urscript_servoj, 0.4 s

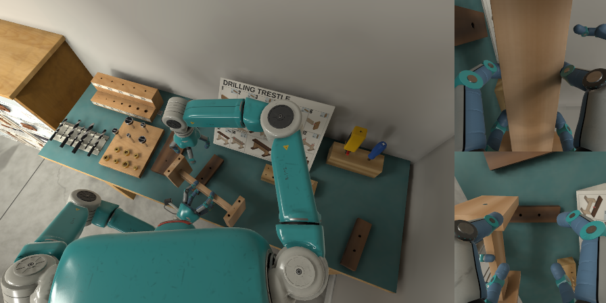R joints 96 24 -86 84 -81 79 -20, 444 -8 215, 0 -1 -100, 11 -99 1, 85, tips 0 -49 123, 49 0 123, 0 49 123, -49 0 123. L joints 46 22 -109 113 -59 -78 -30, 316 -39 120, 78 -62 1, 44 55 71, 78, tips 0 48 122, 44 0 122, 0 -44 122, -49 0 122. Torso joints 569. Base. Camera 28 -166 1025, 44 4 -90, -4 -100 -7
servoj([1.6783, 0.4253, -1.5093, 1.4647, -1.4074, 1.3710, -0.3408]) # right
rq_move(83) # right
set_thumb([0.000, -0.049, 0.123]) # right
set_index([0.049, 0.000, 0.123]) # right
set_middle([0.000, 0.049, 0.123]) # right
set_ring([-0.049, 0.000, 0.123]) # right
servoj([0.8108, 0.3799, -1.8984, 1.9635, -1.0383, -1.3698, -0.5162]) # left
rq_move(98) # left
set_thumb([0.000, 0.048, 0.122]) # left
set_index([0.044, 0.000, 0.122]) # left
set_middle([0.000, -0.044, 0.122]) # left
set_ring([-0.049, 0.000, 0.122]) # left
set_torso([0.569])
set_base([0.000, 0.000, 0.0000])

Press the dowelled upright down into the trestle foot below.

servoj([1.6774, 0.4256, -1.5105, 1.4663, -1.4091, 1.3696, -0.3395]) # right
rq_move(84) # right
servoj([0.8377, 0.2267, -1.8274, 1.8038, -0.9399, -1.3178, -0.5282]) # left
rq_move(128) # left
set_thumb([0.000, 0.003, 0.104]) # left
set_index([-0.015, -0.003, 0.085]) # left
set_middle([0.003, 0.014, 0.084]) # left
set_ring([0.011, -0.003, 0.089]) # left
set_base([0.000, 0.000, -0.0006])
